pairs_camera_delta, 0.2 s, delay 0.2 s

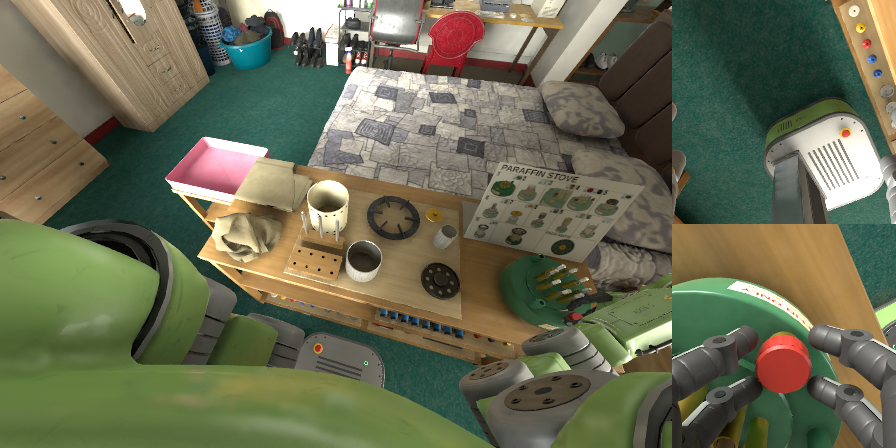R 689 270 641, 0 53 85, -69 61 -38, 30, tips 18 -23 147, 18 23 146, -18 23 146, -18 -23 147. L -496 289 682, 0 53 85, 70 -60 38, 126, tips 18 74 147, 18 -74 147, -18 -74 147, -18 74 147. Base. Camera 790, 0 -53 -85

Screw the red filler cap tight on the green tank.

R: position x=+0 y=+0 z=+0 rotation rx=+0.0 ry=+0.2 rz=+0.2 grip=-11 thumb thumb_x=+0 thumb_y=+7 thumb_z=+0 index index_x=+0 index_y=-5 index_z=+0 middle middle_x=+0 middle_y=-4 middle_z=+0 ring ring_x=+0 ring_y=+6 ring_z=+0 | L: position x=+0 y=+0 z=+0 rotation rx=+0.0 ry=+0.1 rz=+0.0 | base forward=+0 left=+0 turn_left=+0.0
